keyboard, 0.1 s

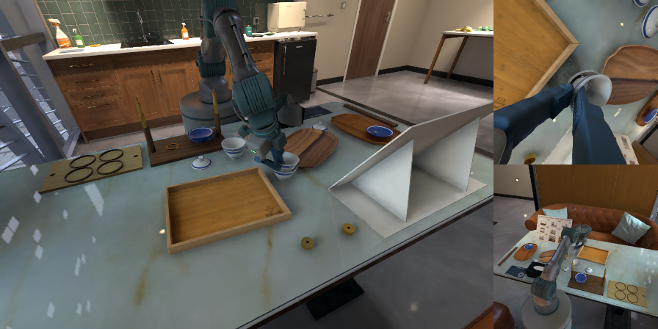R 81 378 553, 29 91 29, 64 -41 65, 5. Base. Camera 1187, -2 56 83, 100 3 0

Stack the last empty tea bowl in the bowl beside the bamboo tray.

> f1 z10
